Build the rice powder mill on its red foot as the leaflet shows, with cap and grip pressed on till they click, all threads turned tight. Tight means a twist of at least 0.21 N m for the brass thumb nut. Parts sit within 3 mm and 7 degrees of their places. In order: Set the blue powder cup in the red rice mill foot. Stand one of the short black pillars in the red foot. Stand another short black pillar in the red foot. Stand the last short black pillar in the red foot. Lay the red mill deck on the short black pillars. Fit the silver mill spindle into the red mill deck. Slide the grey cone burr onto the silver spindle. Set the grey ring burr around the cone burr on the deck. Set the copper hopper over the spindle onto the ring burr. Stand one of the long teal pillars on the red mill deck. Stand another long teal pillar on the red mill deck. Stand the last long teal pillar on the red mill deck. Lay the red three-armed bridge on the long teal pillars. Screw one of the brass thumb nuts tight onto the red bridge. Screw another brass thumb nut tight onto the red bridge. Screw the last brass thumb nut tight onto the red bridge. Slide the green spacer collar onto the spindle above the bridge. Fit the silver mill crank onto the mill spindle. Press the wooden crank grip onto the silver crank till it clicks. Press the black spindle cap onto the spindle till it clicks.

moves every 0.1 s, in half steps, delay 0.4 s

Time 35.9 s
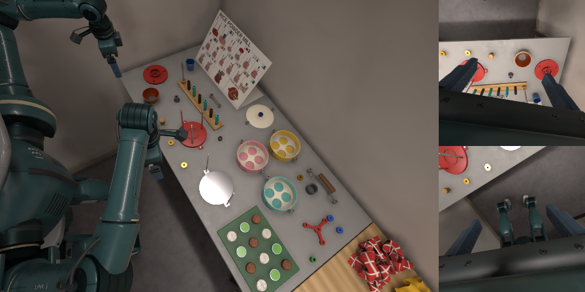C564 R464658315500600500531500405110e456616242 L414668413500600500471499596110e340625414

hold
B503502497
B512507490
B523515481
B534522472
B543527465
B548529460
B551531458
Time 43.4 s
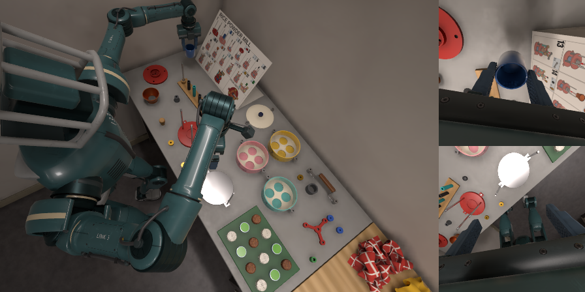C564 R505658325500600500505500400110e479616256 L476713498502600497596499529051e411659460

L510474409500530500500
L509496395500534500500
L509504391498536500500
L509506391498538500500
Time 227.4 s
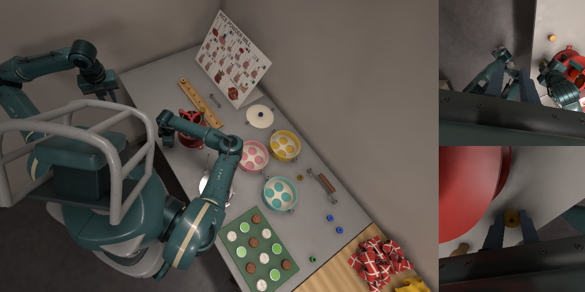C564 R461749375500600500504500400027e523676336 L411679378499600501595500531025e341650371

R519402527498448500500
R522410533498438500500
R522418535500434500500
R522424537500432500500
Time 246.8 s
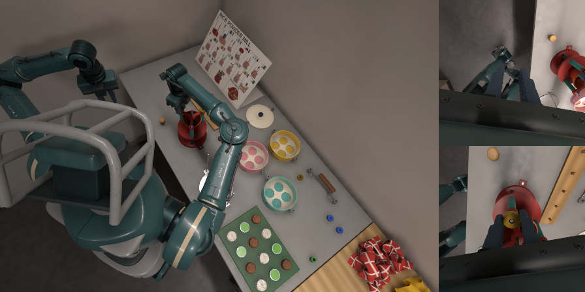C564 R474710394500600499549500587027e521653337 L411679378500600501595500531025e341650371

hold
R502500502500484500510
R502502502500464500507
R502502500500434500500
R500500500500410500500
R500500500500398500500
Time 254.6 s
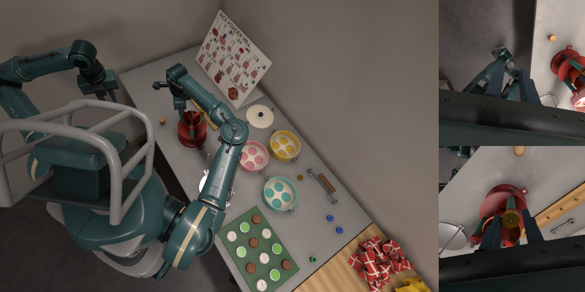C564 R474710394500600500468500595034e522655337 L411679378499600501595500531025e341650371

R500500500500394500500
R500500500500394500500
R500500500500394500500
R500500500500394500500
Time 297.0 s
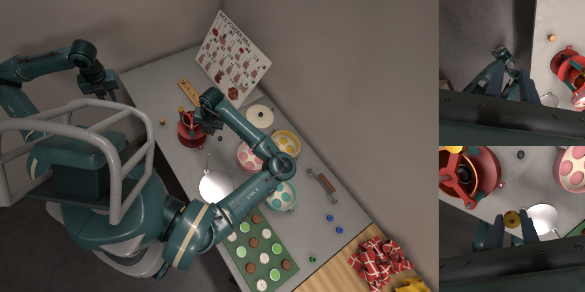C564 R499701367500600500599500486027e551659319 L411679378499600501595500531025e341650371

R495524505
hold
hold
hold
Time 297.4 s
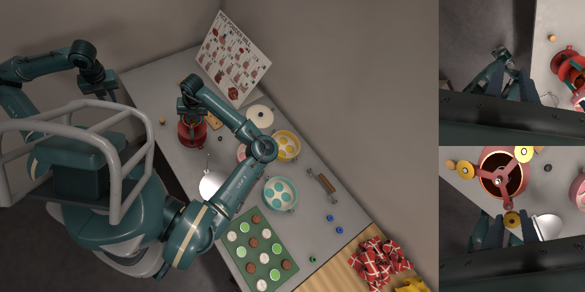C564 R487701375501600500600499503027e542659326 L411679378499600501595500531025e341650371

hold
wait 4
R498502498500498498500
R498506498
R498510498
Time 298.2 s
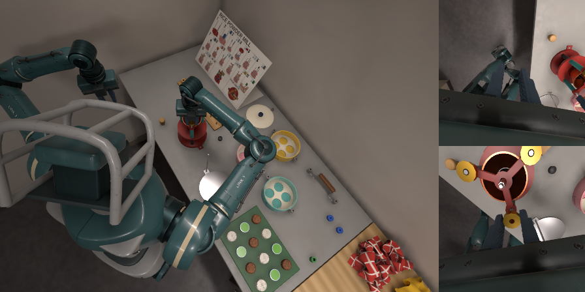C564 R487703375500600500600500503027e543660326 L411679378499600501595500531025e341650371

R500516500
R500516500
R500516500
R500514500
R500514500
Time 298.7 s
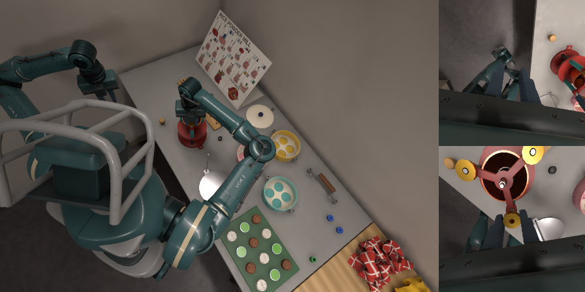C564 R487705375501600500600499504027e542661327 L411679378499600501595500531025e341650371

hold
hold
R500502500
hold
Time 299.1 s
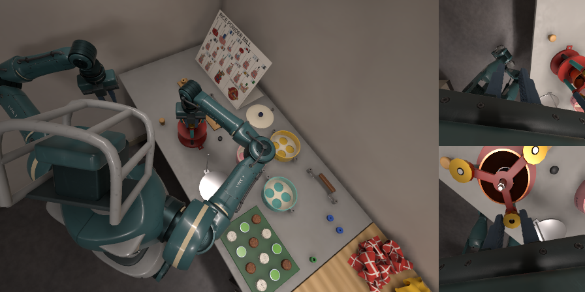C564 R487708375501600500600499504027e542663326 L411679378499600501595500531025e341650371

R500502500502502500500
R500502500502516500500
R500502500500534500500
R500502500500566500500
R500502500500594500500
R500502500500606500500
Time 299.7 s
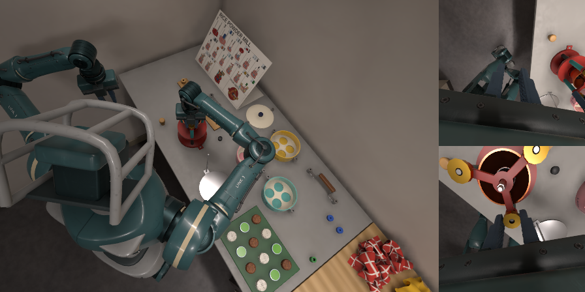C564 R487709375501600501600499500027e543663326 L411679378499600501595500531025e341650371

R500502500500610500500
R500502500500610502500
R500502500500610502500
R500502500500610500500
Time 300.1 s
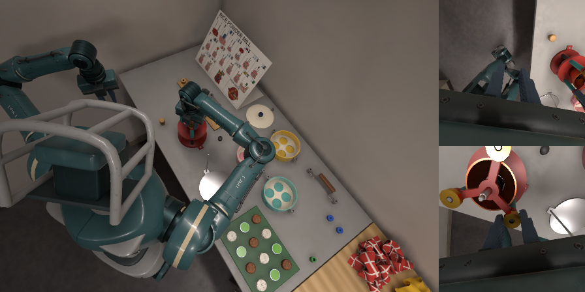C564 R487709375501600500582500443027e543663326 L411679378499600501595500531025e341650371

R500502500500610500500
R498502500500608500500
R498502502500608500500
R498502502500610500500
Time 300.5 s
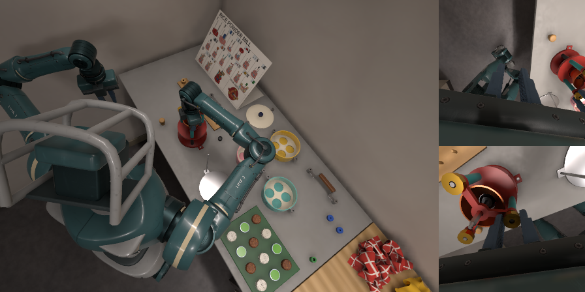C564 R487709375501600500515500401027e543663326 L411679378499600501595500531025e341650371

R500502502502610500500
R500502502502608500500
R500502502500608500500
R500502502500610500500
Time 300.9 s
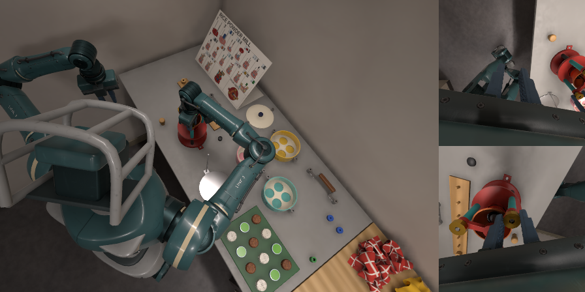C564 R487709374501600500439500420027e543663326 L411679377499600501595500531025e341650371

R500502502502610500500
R500502502502610500500
R500502502500610500500
R500502502500610500500
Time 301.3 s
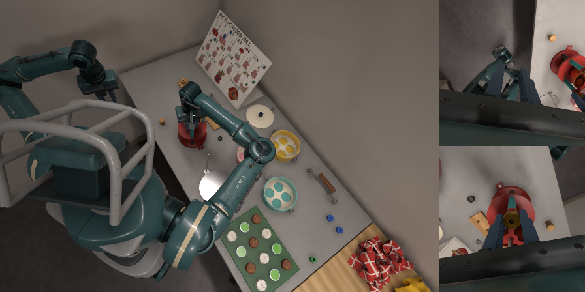C564 R487709374501600500401501488026e543663326 L411679378499600501595500531025e341650371

R500502502500608500500
R500502502500608500500e502506500
R500502502500610500500
R500502502500610500500
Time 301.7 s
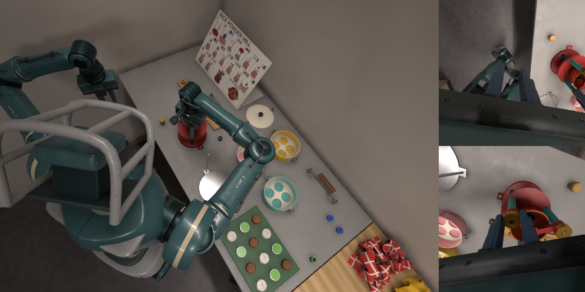C564 R487709374500600500423500564026e543663326 L411679378499600501595500531025e341650371

R500502502500604500500
R502502502500580500500
R502502502500552500500
R502502502500526500500
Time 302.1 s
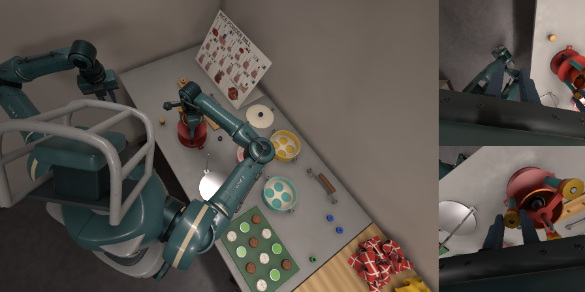C564 R487709375500600500492500600026e543663326 L411679378499600501595500531025e341650371

hold
hold
R500500500
hold
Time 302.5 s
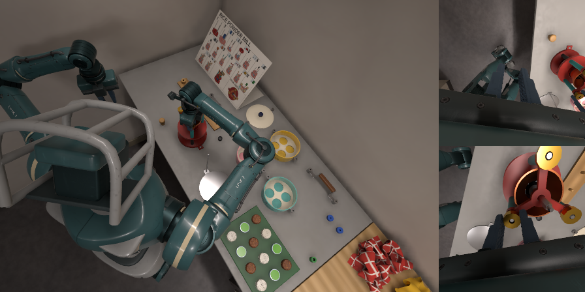C564 R487709375500600500534500594026e543664326 L411679378500600501595500531025e341650371

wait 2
R502500500500484500510
R502502502500464500507
R500502500500434500500
R500500500500410500500
R500500500500398500500
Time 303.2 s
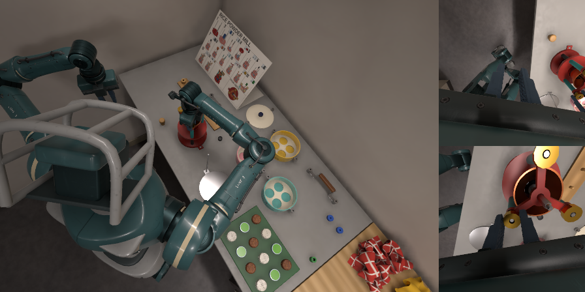C564 R487709375500600500533500594028e543663326 L411679378499600501595500531025e341650371

R500500500502396500500
R500500500502394500500
R500500500500394500500
R500500500500396500500
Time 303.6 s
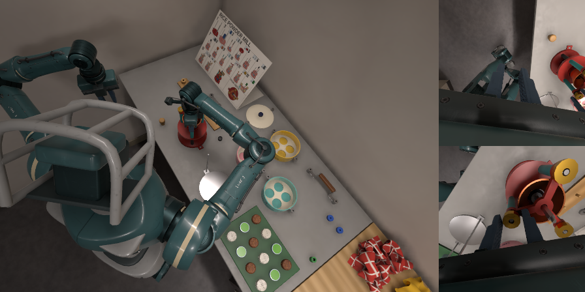C564 R487709375500600500481500598033e543664326 L411679378499600501595500531025e341650371

R500500500500396500500
R500500500500394500500
R500500500500394500500
R500500500500396500500
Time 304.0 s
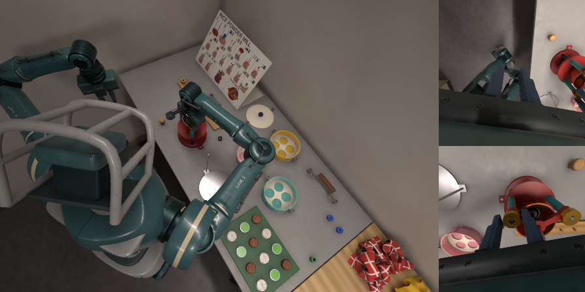C564 R487709375500600500418500557033e543664326 L411679378499600501595500531025e341650371

R500500500500396500500
R500500500500396500500
R500500500500394500500
R500500500502394500500
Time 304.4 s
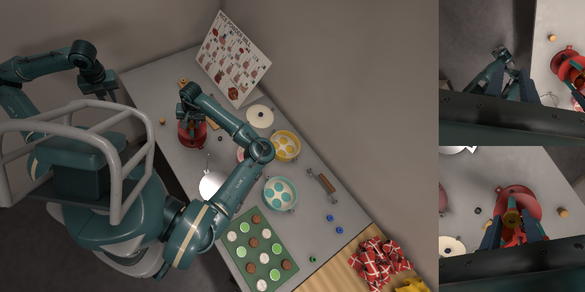C564 R487709375500600500401500483033e543664326 L411679378499600501595500531025e341650371

R500500500502396500500
R500500500500396500500
R500500500500396500500
R500500500500394500500
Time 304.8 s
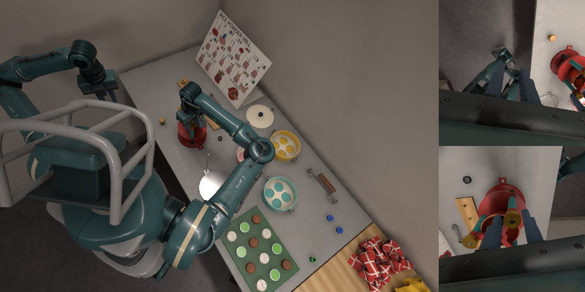C564 R487709375500600500442500419033e543664326 L411679378499600501595500531025e341650371

R500500500500394500500
R500500500500396498500
R500500500500396498500
R500500500500394500500
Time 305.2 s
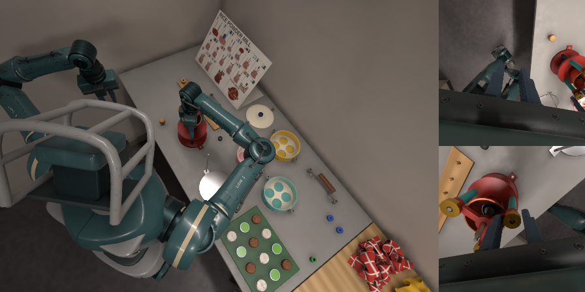C564 R487709375500600501515501401033e543664326 L411679378499600501595500531025e341650371

R500500500500394500500
R500500500500396500500
R500500500500400500500
R500500500500422500500
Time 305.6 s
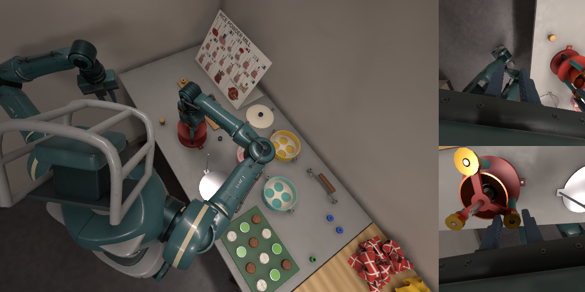C564 R487709375501600500580500440033e543664326 L411679378499600501595500531025e341650371

R500500500500452500484
R500500500500492500500
R500500500500526500500
R500500500500564500500
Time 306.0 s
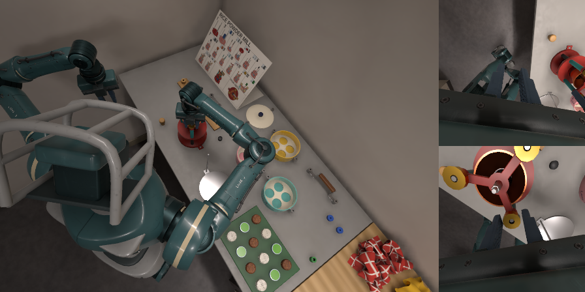C564 R487709375500600500600500509033e543664326 L411679378499600501595500531025e341650371

R500500500500590500500
R500500500500602500492
R500500500500604500500
R500500500500606500500
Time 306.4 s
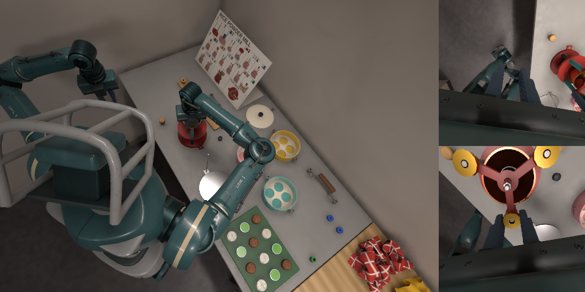C564 R487709375500600501600500508025e543664326 L411679378499600501595500531025e341650371

R500500500500606500500
R500500500500606500500
R500500500500604500500
R500500500500604500500
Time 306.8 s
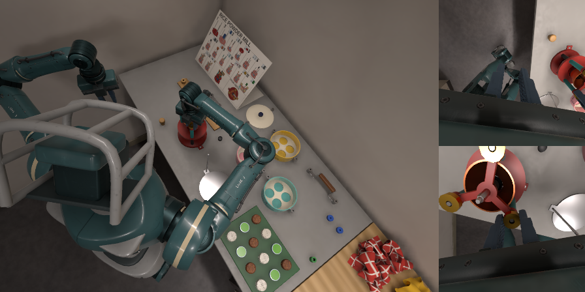C564 R487709375500600501578500438025e543664326 L411679378499600501595500531025e341650371

R500500500500606500500
R500500500500606502500
R500500502500604502500
R500500502500604500500
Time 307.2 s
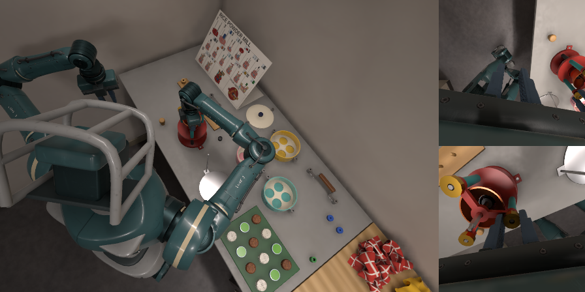C564 R487710375501600500513500401025e543664326 L411679378499600501595500531025e341650371

R500500502500600500500
R500500502500576500500
R500500502500552500500
R500500502500538500500
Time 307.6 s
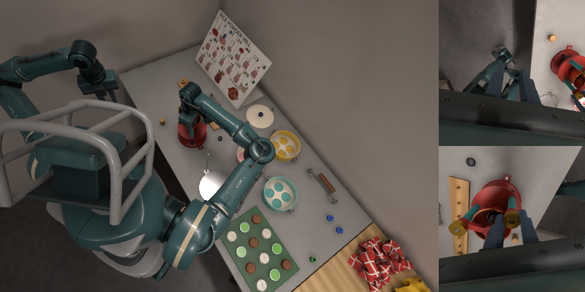C564 R487710374500600500440500420025e543664326 L411679378499600501595500531025e341650371

R500500502500534500500
R500500502500534500500
R500500502500540500500
R500500502500564500500
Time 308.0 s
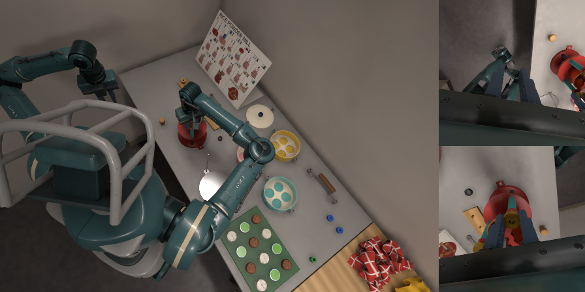C564 R487710374500600500408500460025e543664326 L411679378499600501595500531025e341650371

R500500502500588500500
R500500502500602500500
R500500502500606500500
R500500502500606500500
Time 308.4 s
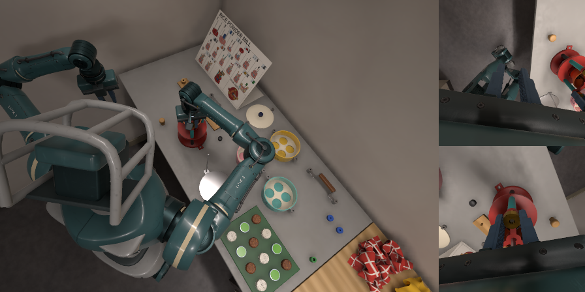C564 R487710374501600500401500489025e543664326 L411679378499600501595500531025e341650371

R500500502500604500500
R500500502502604500500
R500500502502606500500
R500500502500606500500
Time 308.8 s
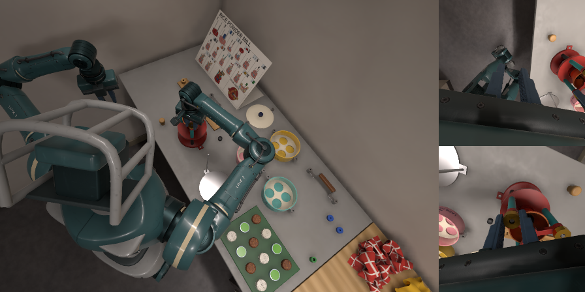C564 R487710374500600500419500559025e543664326 L411679378499600501595500531025e341650371

R500500502500600500500
R500500502500578500500
R500500502500550500500
R500500502502524500500
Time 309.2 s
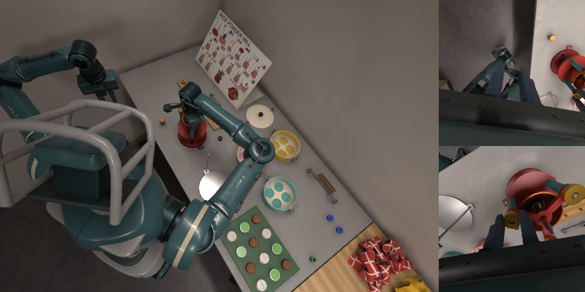C564 R487710375501600500483500599025e542664326 L411679378499600501595500531025e341650371

hold
R500500502500502500500
hold
hold
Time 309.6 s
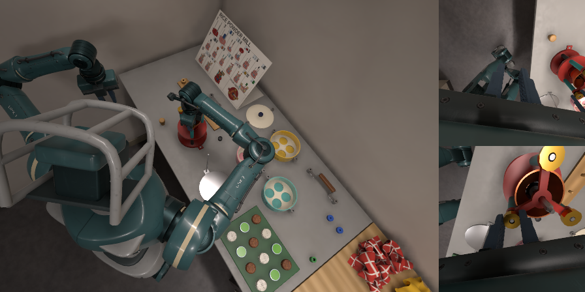C564 R487710375500600500533500595025e543664326 L411679378499600501595500531025e341650371

R500500502500484500510
R500500502500462500509
R500500500500434500500
R500500498500410500500
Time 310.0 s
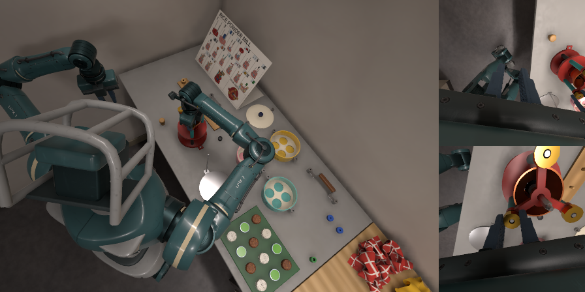C564 R487710375500600500534500594025e542664326 L411679378499600501595500531025e341650371

R500500500500398500500
R500500500500394500500
R500500500500394500500
R500500500500394500500
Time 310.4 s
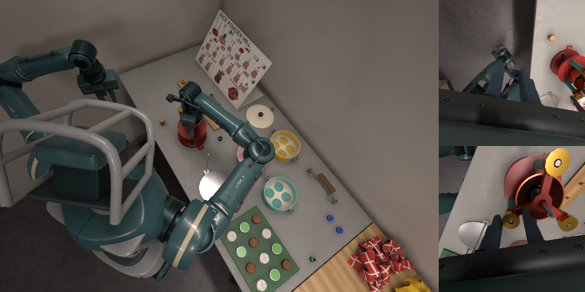C564 R487710375500600500500500600034e542664326 L411679378499600501595500531025e341650371

R502500500500396500500
R500500500500396500500
R500500500500394500500
R500500500500394500500
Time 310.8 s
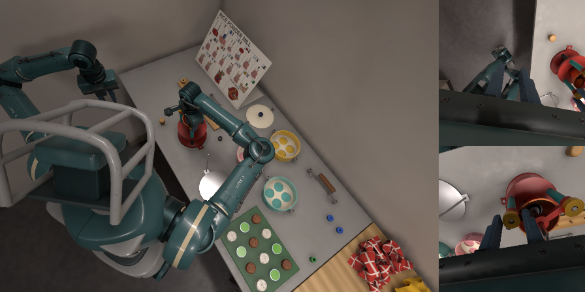C564 R487710375501600500430500571034e542664326 L411679378499600501595500531025e341650371

R500500500500396500500
R500500500500396500500
R500500500500394500500
R500500500500394500500
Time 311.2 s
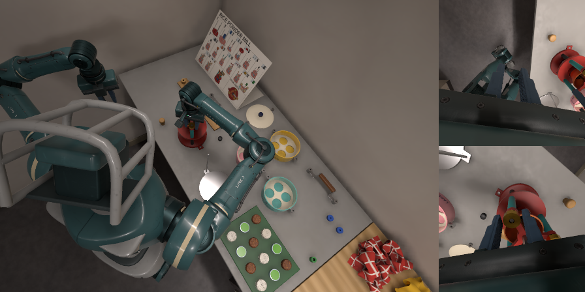C564 R487710375501600500400501502034e542664326 L411679378499600501595500531025e341650371

R500500500500396500500
R500500500500396500500
R500500500500394500500
R500500500500394500500
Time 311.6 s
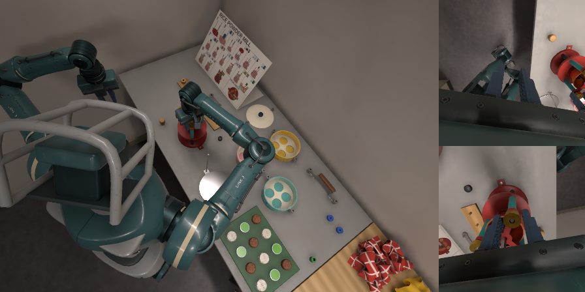C564 R487710375501600500427501431034e543664326 L411679378499600501595500531025e341650371

R500500500500396500500
R500500500500396500500
R500500500500394500500
R500500500500394500500
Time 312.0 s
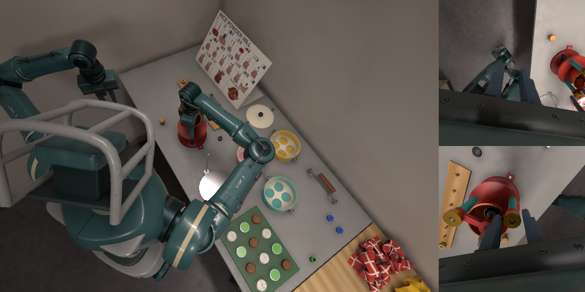C564 R487710375501600500496501400034e543664326 L411679378499600501595500531025e341650371

R500500500500396500500
R500500500500396500500
R500500500500394498500
R500500500500400498500
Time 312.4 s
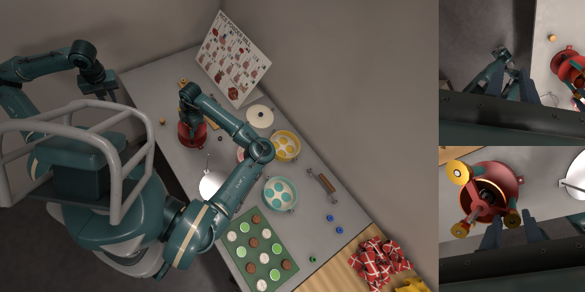C564 R487710375500600501567500426034e543664326 L411679378499600501595500531025e341650371

R500500500500424500500
R500500500500452500483
R500500500500490500500
R500500500500526500500
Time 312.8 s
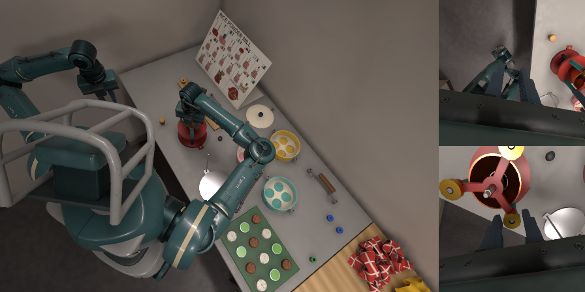C564 R487710375501600501600499494034e543664326 L411679378499600501595500531025e341650371

R502500500500564500500
R500500500500590500500
R500500500500602500500
R500500500500606500500
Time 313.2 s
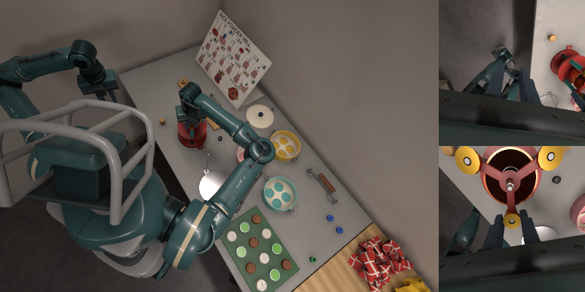C564 R487710375500600501598500518027e543664326 L411679378499600501595500531025e341650371

R500500500500606500500
R500500500500604500500
R500500500500604502500
R500500500500606502500
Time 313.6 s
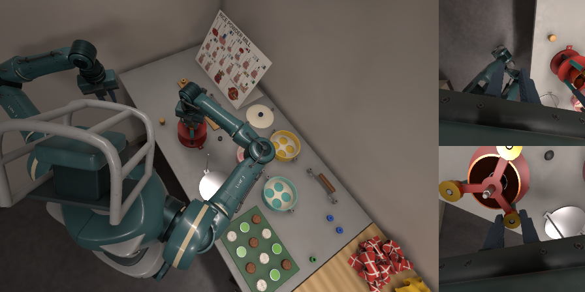C564 R487710375501600501589500454026e543664326 L411679378499600501595500531025e341650371

R500500500500606500500
R500500500500604500500
R500500500500604500500
R500500502500606500500
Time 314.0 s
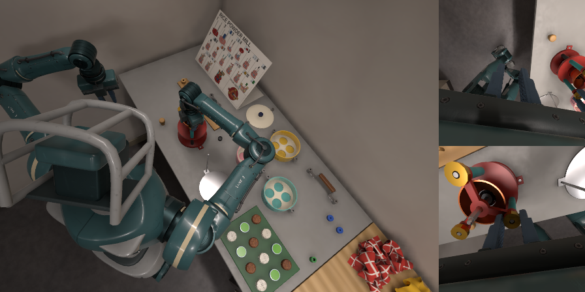C564 R487710375500600500532500405026e543664326 L411679378499600501595500531025e341650371

R500500502500606500500
R500500502500606500500
R500500502500606500500
R500500502500604500500
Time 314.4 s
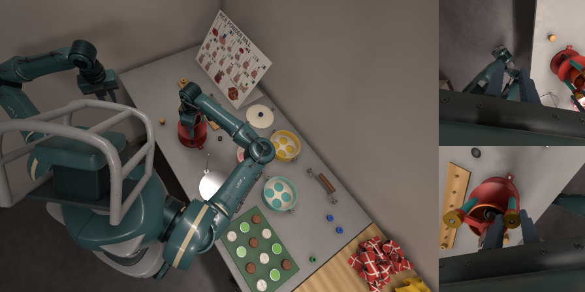C564 R487710374500600500456500410026e543664326 L411679378499600501595500531025e341650371

R500500502500604500500
R500500502500606500500
R500500502502606500500
R500500502502606500500
